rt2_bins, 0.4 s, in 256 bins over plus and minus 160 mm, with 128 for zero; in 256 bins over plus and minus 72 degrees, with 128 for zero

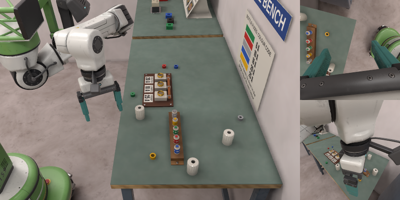R 621 -172 302, 7 -11 -99, -91 -41 -2, 94. Base. Camera 804 -783 871, -5 76 -65, 100 3 -4

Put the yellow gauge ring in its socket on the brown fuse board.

0 128 128 128 128 128 128 0 162 135 133
